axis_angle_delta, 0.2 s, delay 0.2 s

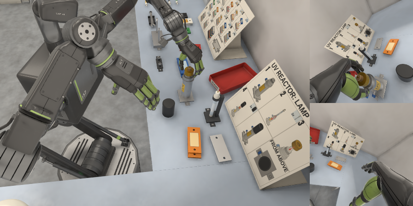R 359 -169 416, 0 0 -100, 100 0 0, 96, tips 15 -12 123, 21 106 124, 4 106 125, -13 107 122, -28 104 102. L 470 218 173, -1 -1 -100, -94 33 0, 51, tips 15 -14 125, 24 -79 126, 6 -80 126, -10 -40 66, -22 -39 59. Base. Camera 524 -582 937, -16 60 -78, 97 25 0

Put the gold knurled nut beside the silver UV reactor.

right position: 0.0 0.0 0.0; rotation: 0.59 0.78 -0.20 0.1
left position: 0.2 0.1 0.0; rotation: 0.00 -0.01 -1.00 38.4; gripper: 5.1; thumb: 0.0 0.0 0.0; index: 0.0 -0.1 0.0; middle: 0.0 0.0 0.0; ring: 0.0 0.0 0.0; little: 0.0 0.0 0.0
base: 0.0 0.0 0.0
